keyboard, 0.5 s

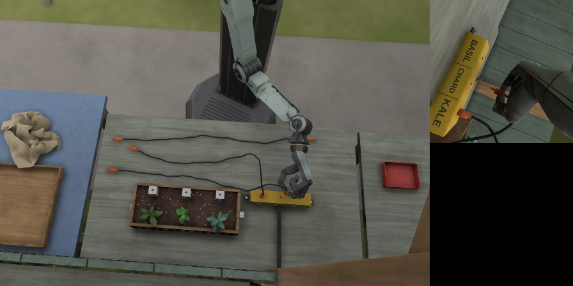R 260 1317 287, -67 30 -68, 71 -4 -71, 2, tips 25 41 128, 24 69 131, 8 54 76, -14 52 67. Base. Camera 1457, 0 94 35, 100 0 0

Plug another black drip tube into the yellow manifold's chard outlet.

> a1 f1 s1 x2 thumb 0 -5 3 index -1 5 3 middle 0 0 -1 ring 0 1 0
